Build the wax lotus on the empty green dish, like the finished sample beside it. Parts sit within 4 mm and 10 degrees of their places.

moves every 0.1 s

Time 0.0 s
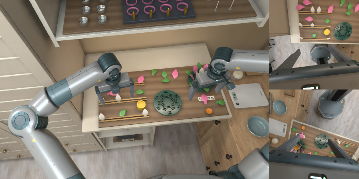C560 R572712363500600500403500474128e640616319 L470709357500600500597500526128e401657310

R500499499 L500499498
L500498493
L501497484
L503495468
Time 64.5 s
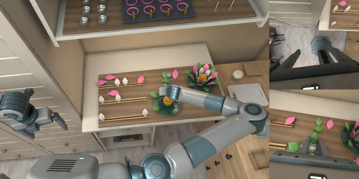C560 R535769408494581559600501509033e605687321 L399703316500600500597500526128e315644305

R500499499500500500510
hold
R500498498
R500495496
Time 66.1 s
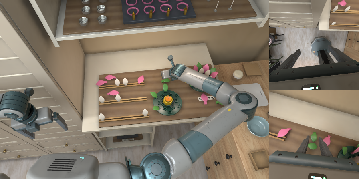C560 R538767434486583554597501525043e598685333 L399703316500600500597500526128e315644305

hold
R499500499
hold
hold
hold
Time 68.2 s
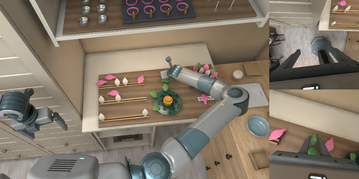C560 R536776439485583555597500525034e593686340 L399703316500600500597500526128e315644305

R500499499500500500497
hold
R499498499
R499493498
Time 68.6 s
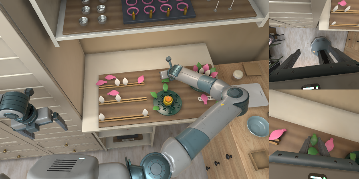C560 R536776439485583554597501525033e593686340 L399703316500600500597500526128e315644305

R499486498500500499500
R501473493498498497500
R504462485496495494500
R511459466492489489500
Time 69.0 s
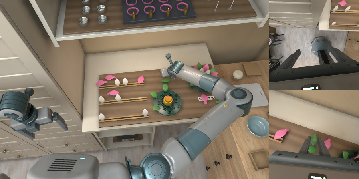C560 R537767437487585552596497528033e595684338 L399703316500600500597500526128e315644305

R518463447488483483500
R524471432483477479500e515487477
R527477424479473477500
R528483421476470477500
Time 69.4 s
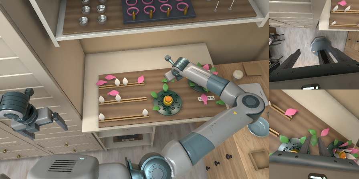C560 R545757414497595532583484554033e600680329 L399703316500600500597500526128e315644305

R528487420474469477500
R528493419473469480500
R528500421473470483500
R525513431476475487500e504503493
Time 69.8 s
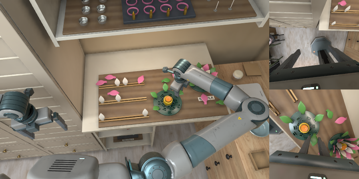C560 R553756388512599504554490583033e603681324 L399703316500600500597500526128e315644305

R520524445480480491500e502503497
R512525465487488494500
R506519482
R502510494
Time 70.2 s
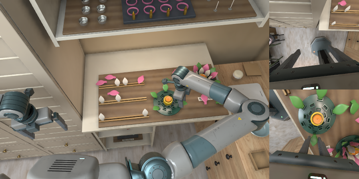C560 R557764377518598492542500591033e604682322 L399703316500600500597500526128e315644305

R500503498
hold
hold
R499501499499500500500
R499504499
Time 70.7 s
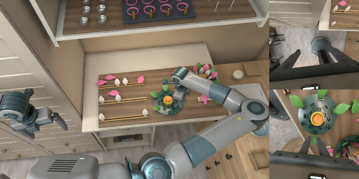C560 R557764376518598491542500591033e604682323 L399703316500600500597500526128e315644305

R499508499
R499510499
R499510499
R499508498
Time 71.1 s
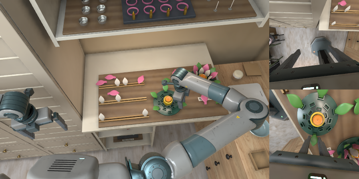C560 R557768377518598491542501591033e603682324 L399703316500600500597500526128e315644305

Re499505503
hold
hold
hold
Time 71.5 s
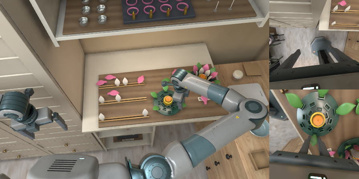C560 R557769376518598490542501591033e603684324 L399703316500600500597500526128e315644305

hold
R500499499500500500510
hold
R499498499
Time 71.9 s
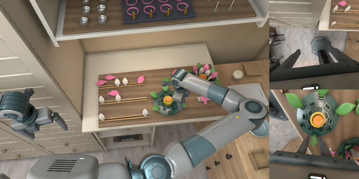C560 R557769376518598490542501591043e603684324 L399703316500600500597500526128e315644305

R498493499
R497487501
R494477509500497503500
R490470519499494507500
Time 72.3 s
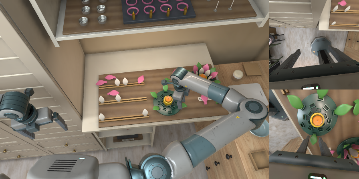C560 R556766377518598491541501591043e603683324 L399703316500600500597500526128e315644305

R486474537498488515500
R483484553498483522500
R482495564500478527500e484493524
R482501568502476530500
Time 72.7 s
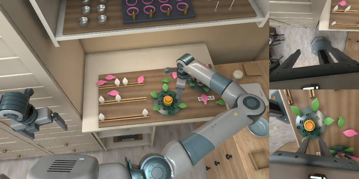C560 R552760393497599490523511597043e600681330 L399703316500600500597500526128e315644305

R482505569505476531500
R482507568506477531500
R482511564508480527500
R482514557508484523500
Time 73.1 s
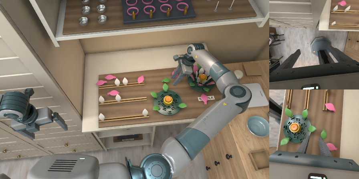C560 R546762417465593490492508599043e591682342 L399703316500600500597500526128e315644305

R484515538507489515500
R488514519504494509500
hold
R498504499
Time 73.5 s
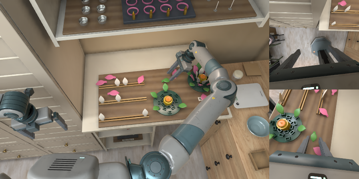C560 R543767427453588491481500598043e584688350 L399703316500600500597500526128e315644305

hold
R499500498
hold
hold
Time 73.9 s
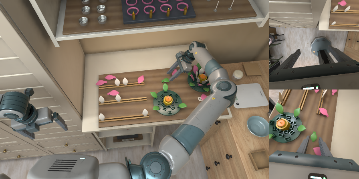C560 R542767427453588491482500598043e584688350 L399703316500600500597500526128e315644305

hold
hold
R500498498
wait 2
R496506497
R492514496
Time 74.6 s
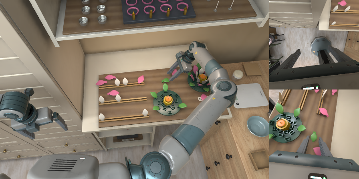C560 R542768427453588491482500598043e584688350 L399703316500600500597500526128e315644305

R490519495e495506505
R489519496e494505505
R491515497
R493510497
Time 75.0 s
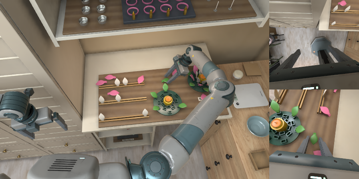C560 R539774426453588491482500598043e583690351 L399703316500600500597500526128e315644305

R496505497
hold
hold
R500499499
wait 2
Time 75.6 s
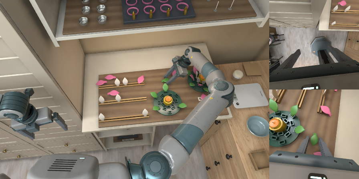C560 R538776426453588491482500598043e583690351 L399703316500600500597500526128e315644305

R499498499500500499497
R499498499500500499496
R499498499500500500497
hold
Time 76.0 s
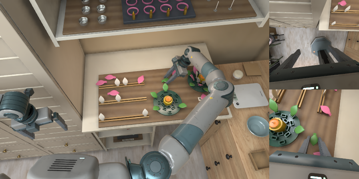C560 R538776426454588491482500598037e583690351 L399703316500600500597500526128e315644305

R499499498501500500497
hold
R500498498500500500497
R500498499
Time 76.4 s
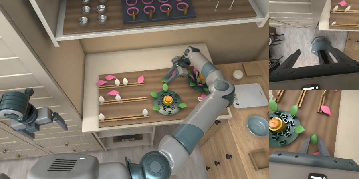C560 R538776425454588492482500598033e583690351 L399703316500600500597500526128e315644305

R500495499
R499491499
R499482499
R499472499
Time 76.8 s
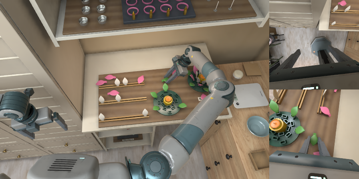C560 R538774426453588491482500598033e584689351 L399703316500600500597500526128e315644305

R502461494503498495500
R508452486508494488500
R515454473513488478500
R524463461517484471500
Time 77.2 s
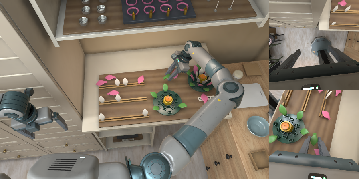C560 R540760422465593495475496597033e589682344 L399703316500600500597500526128e315644305

R529478453517481466500e529484463
R533491449516480464500e526493465
R531506452514481464500e518500475
R527521459511484468500
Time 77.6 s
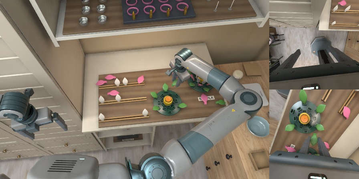C560 R550756405505599510452493587033e599679331 L399703316500600500597500526128e315644305

R518526470507488476500
R510523482503493486500
R503514492
hold
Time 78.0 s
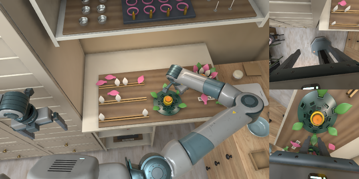C560 R555764398525595518442500582033e600681330 L399703316500600500597500526128e315644305

hold
hold
hold
R500501500
R500503500500499499500
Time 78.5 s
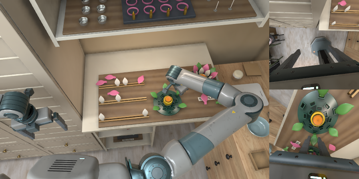C560 R555764398525595518442500582033e600681330 L399703316500600500597500526128e315644305

R500503500
R500503499
R500505499
R500508498
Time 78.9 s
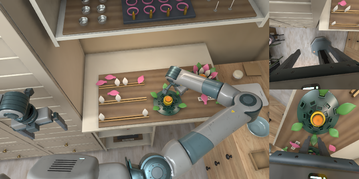C560 R555766398526595518441501581033e599681331 L399703316500600500597500526128e315644305

R499508498
R499507498
hold
hold
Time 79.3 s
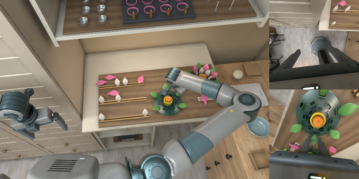C560 R555769398526595518441501581033e599682331 L399703316500600500597500526128e315644305

hold
hold
R500499499500500500510
hold
hold
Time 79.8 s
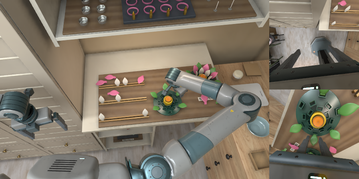C560 R555769398526595518441501581043e599682331 L399703316500600500597500526128e315644305

hold
R498496498
R497491497
R500482496500501501500
R507472493500503504500
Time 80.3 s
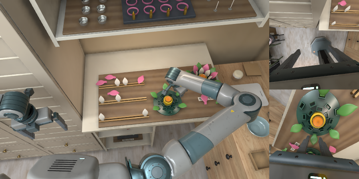C560 R555767398525595518442501581043e599682330 L399703316500600500597500526128e315644305

R522470490500506508500
R541475489499509513500
R556485488498512516500
R564492489496515519500
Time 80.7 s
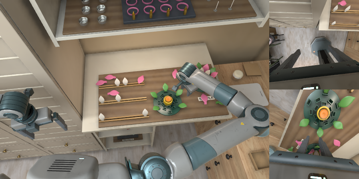C560 R566759394514598515450494586043e607685315 L399703316500600500597500526128e315644305

R565496489495516520500
R565498489494517521500
R565500489494517521500
R565501489493517520500e503511484
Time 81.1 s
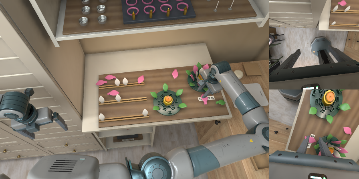C560 R589758390491599508470489595043e612691301 L399703316500600500597500526128e315644305

R565504489492517519500
R565506489491516518500
R562511490491514516500
R557515490492512514500
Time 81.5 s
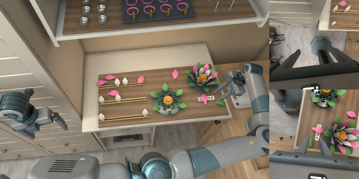C560 R611761386469595502490494599043e612691301 L399703316500600500597500526128e315644305

R543517492494509510500
R525516495496506505500
R509512497
hold
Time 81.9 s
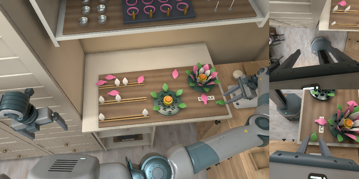C560 R622766384460591500499499600043e609689310 L399703316500600500597500526128e315644305

hold
hold
hold
hold
hold
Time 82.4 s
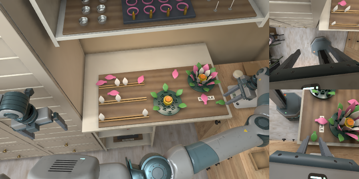C560 R622767384460592500499500600043e609689310 L399703316500600500597500526128e315644305

hold
R499498500
hold
hold
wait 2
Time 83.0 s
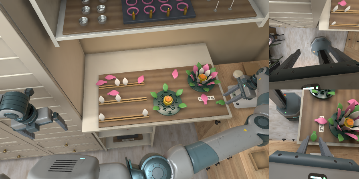C560 R622767384460592500499500600043e609689310 L399703316500600500597500526128e315644305

R495507498500500499500
R492515497
R490520497500500498500
R491519497
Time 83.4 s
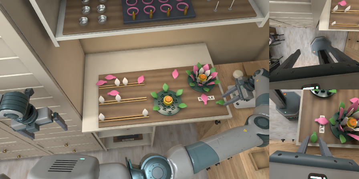C560 R620772384461592500499500600043e609689309 L399703316500600500597500526128e315644305

R493515498
R494511498
hold
hold
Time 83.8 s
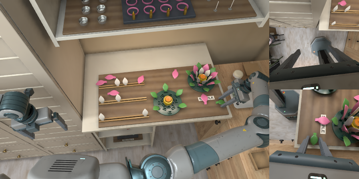C560 R618776384462593500499500600043e609690309 L399703316500600500597500526128e315644305

R499499499
hold
hold
R499498499500500500497
R499498499500500500496
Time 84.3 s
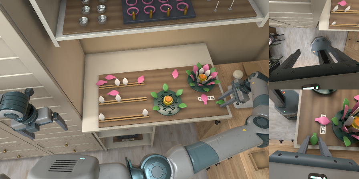C560 R618777384462593500499500600039e609690309 L399703316500600500597500526128e315644305

R499498499500500500497
hold
R499499498500500500497
hold
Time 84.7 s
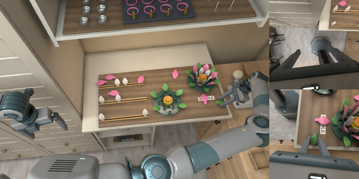C560 R618777384462592500499500600034e609690310 L399703316500600500597500526128e315644305

R499498498500500500497
hold
hold
R499493499
R496486498499502500500
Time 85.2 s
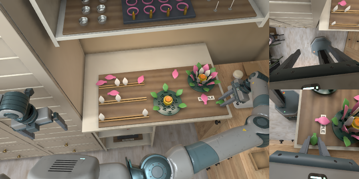C560 R618776384462592500499500600033e609690309 L399703316500600500597500526128e315644305

R480476493494508497500
R461468488489516494500
R446467483485523490500
R439470481483528488500
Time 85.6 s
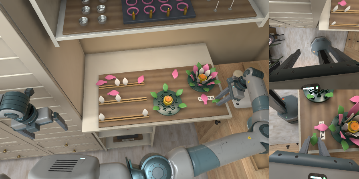C560 R608768381467594495514510598033e612691302 L399703316500600500597500526128e315644305

R437475480481530487500
R437479481481532486500
R437481481481534484500
R436483480482535482500
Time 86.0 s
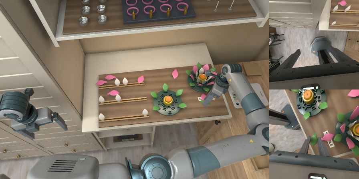C560 R586760376479596484551525582033e612690302 L399703316500600500597500526128e315644305

R434484479483536481500
R432486478484536479500
R430489478485536478500
R427494478487535478500
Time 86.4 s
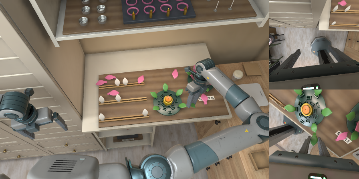C560 R564755370493596472585521548033e608686313 L399703316500600500597500526128e315644305

R429503478489532479500e471485554
R439517480491527481500e470489552
R454526484493521485500e472493544
R473526490496513491500
